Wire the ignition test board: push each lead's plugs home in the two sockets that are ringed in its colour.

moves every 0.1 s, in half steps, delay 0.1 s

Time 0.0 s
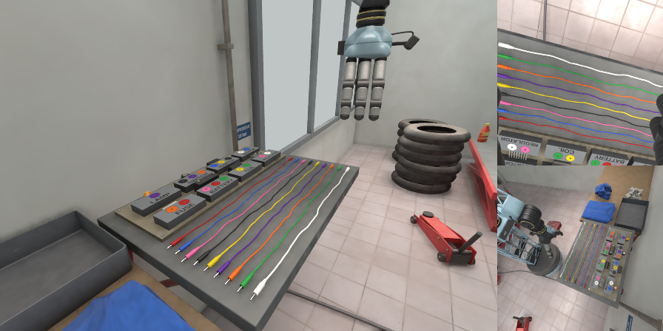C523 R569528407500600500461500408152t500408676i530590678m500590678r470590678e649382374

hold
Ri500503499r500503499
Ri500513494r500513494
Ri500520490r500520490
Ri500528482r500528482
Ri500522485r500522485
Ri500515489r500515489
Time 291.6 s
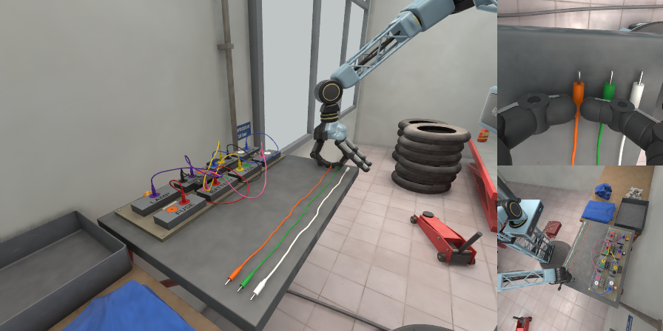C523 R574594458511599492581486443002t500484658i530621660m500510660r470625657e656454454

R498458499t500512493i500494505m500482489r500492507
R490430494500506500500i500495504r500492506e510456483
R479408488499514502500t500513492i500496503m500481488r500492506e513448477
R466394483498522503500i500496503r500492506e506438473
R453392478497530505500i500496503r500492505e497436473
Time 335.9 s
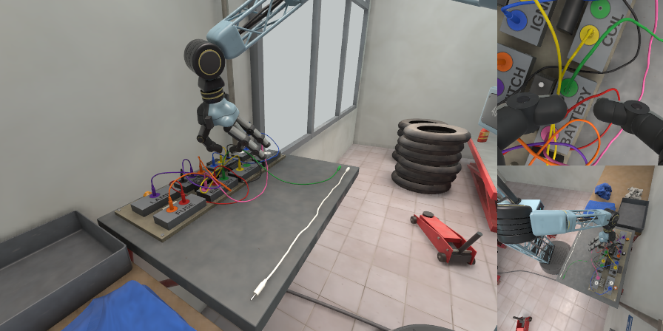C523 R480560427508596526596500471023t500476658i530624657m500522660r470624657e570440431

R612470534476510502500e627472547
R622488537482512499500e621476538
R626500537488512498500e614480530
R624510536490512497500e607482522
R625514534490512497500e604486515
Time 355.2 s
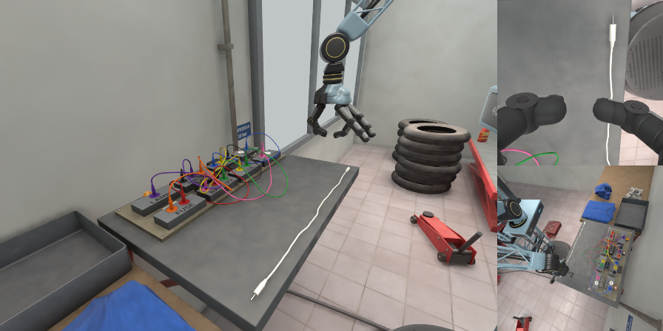C523 R570563451505600495575493435023t500475657i530624657m500522660r470625657e644411432

R563570494495488493500
R546576496497492494500
R534572496
R520562497499496497500
R514546499
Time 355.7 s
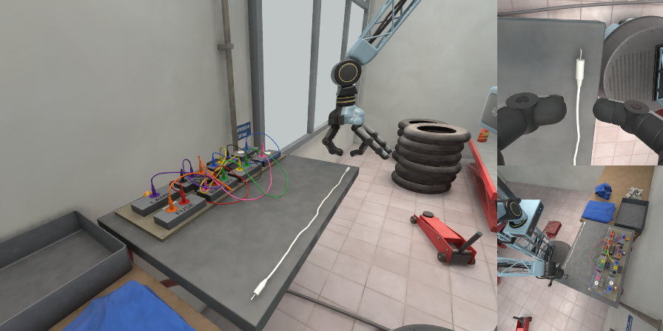C523 R584581450510599492580487442023t500475657i530624657m500522660r470625657e647421439

R507524499
R503506499501500498500
hold
hold
R502512501t500501501m500498500e502512508
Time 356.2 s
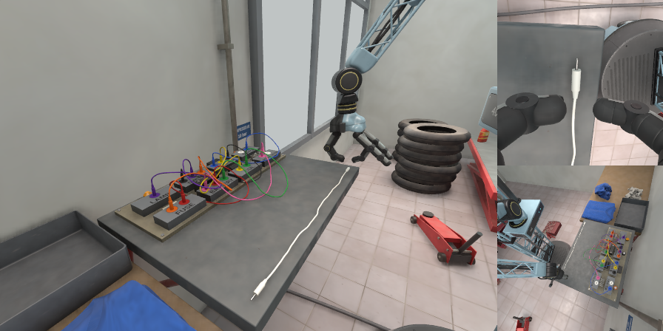C523 R586585450511599492581486442023t500475657i530624657m500522660r470625657e645425442

R503526499500498500500t500504501m500495500
R503536499m500495500
R500534500500498500500t500505500m500495500
R500526500t500504500m500495500
R500520500t500504500m500495500
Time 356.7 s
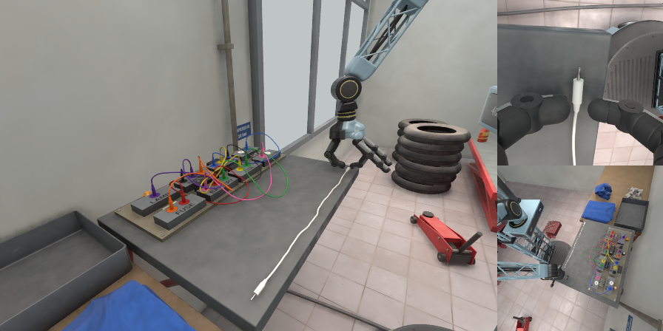C523 R586592450512599492581486444014t500479658i530624657m500517660r470625657e644429445

Rt500504500m500495500
Rt500504500m500495500
Rt500504500m500495500
Rt500505499m500495500
R500500500t500505499m500499500
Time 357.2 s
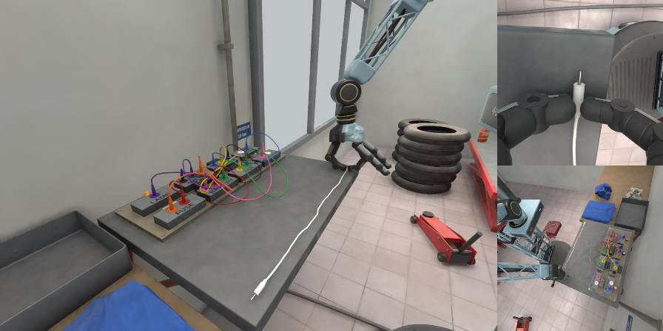C523 R586594450512599492581486444003t500484659i530624657m500510661r470625657e643431446

Rt500501498i500499501m500497498r500499501
Rt500502497i500497503m500494496r500497503
Rt500502497i500494505m500492495r500493506
R500496500t500505497i500492506m500491495r500491507
R500480500i500492506
